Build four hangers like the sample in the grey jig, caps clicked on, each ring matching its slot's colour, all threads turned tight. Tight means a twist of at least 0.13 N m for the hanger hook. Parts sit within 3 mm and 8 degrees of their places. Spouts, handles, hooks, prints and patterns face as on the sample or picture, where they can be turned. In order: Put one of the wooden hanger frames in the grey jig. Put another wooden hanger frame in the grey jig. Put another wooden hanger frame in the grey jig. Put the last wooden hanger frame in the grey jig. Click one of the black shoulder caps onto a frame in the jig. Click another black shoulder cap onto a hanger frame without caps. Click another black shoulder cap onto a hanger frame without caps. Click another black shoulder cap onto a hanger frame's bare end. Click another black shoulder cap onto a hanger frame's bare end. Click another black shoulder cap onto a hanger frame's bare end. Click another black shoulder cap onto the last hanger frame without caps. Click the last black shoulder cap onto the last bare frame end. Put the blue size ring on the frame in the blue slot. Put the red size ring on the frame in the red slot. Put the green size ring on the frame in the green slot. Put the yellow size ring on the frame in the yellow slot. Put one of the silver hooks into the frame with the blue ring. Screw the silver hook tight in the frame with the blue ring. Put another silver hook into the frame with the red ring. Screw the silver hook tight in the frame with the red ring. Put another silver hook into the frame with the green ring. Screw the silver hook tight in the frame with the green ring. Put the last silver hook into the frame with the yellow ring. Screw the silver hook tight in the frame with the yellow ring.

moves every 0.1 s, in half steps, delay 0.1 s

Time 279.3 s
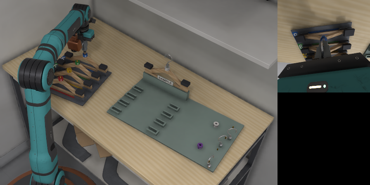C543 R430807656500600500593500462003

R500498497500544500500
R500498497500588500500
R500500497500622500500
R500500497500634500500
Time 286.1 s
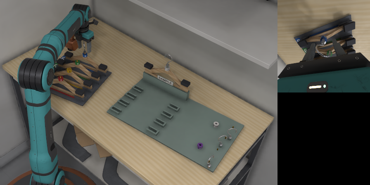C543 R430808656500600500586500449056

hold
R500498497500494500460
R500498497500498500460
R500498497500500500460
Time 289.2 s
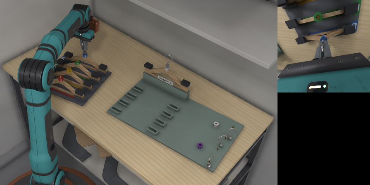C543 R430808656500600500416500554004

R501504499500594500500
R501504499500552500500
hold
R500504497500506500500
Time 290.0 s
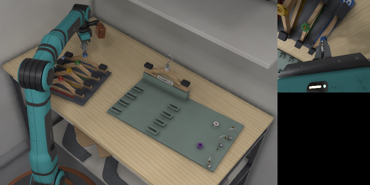C543 R430808656500600500463500593004

R501504499500568500500
R500504497500594500500
R500504497500596500500
R500504497500572500500
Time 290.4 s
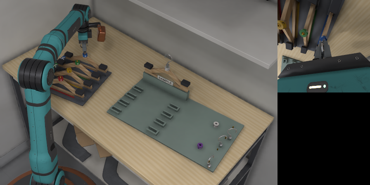C543 R430808656500600500498500600004

hold
hold
hold
hold
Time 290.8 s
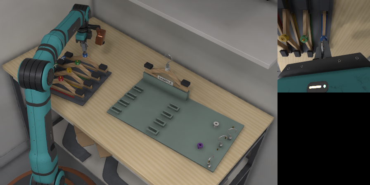C543 R430808656500600500523500597004

hold
R500504500500534500500
R500504500500568500500
R500504497500594500500
R500504497500596500500
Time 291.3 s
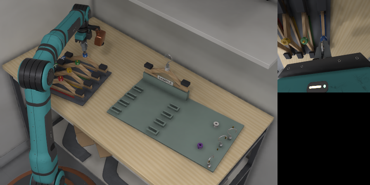C543 R430808656500600500537500593004

R500504497500572500500
hold
hold
hold
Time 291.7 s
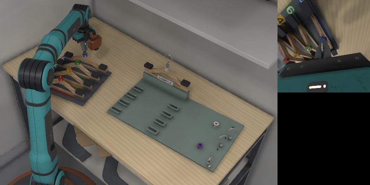C543 R430808656500600500573500568004

hold
hold
R500504497500534500500
R500504497500568500500
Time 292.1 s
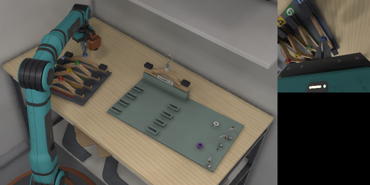C543 R430808656500600500574500567004

R499504499500594500500
R500504500500596500500
R500504500500572500500
hold
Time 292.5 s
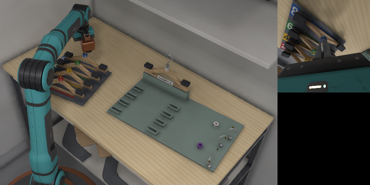C543 R430808656500600500596500529004

hold
R500504497
hold
hold
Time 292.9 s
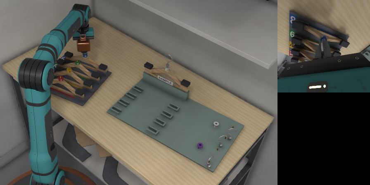C543 R430808656500600500599500512004

R500504497500518500500
R500504497500532500500
R500504497500532500500
hold
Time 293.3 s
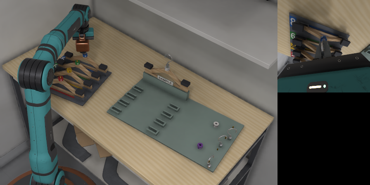C543 R430808656500600500600500504004

hold
hold
hold
R500504500500500500540
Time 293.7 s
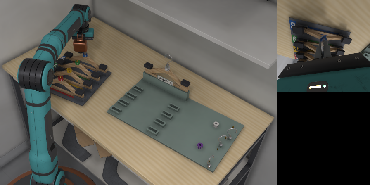C543 R430808656500600500600500496004

R501504499500500500540
R501502499500500500540
R500496497500498500522
hold
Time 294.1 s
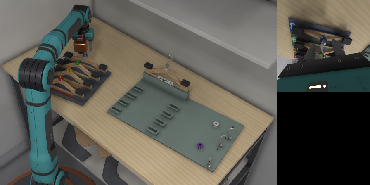C543 R430809656500600500600500495056

hold
R500498497500494500500
R500496497500458500500
R500496497500414500500
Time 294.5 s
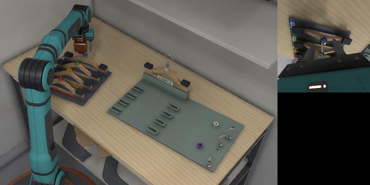C543 R430809656500600500600500498056

R500494497500382500500
R500494497500368500500
R500494497500364500500
R500494497500362500500
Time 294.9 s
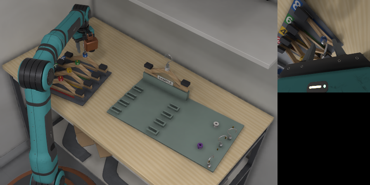C543 R430808656500600500581500558056

R500496497500362500500
R500496497501362499500
R499498499501362499500
R499498499501362499500
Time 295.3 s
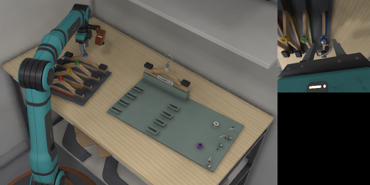C543 R430808656500600500516500599056

R501498499500364500500
R501496499500364500500
R501496499500362500500
R500496497500362500500
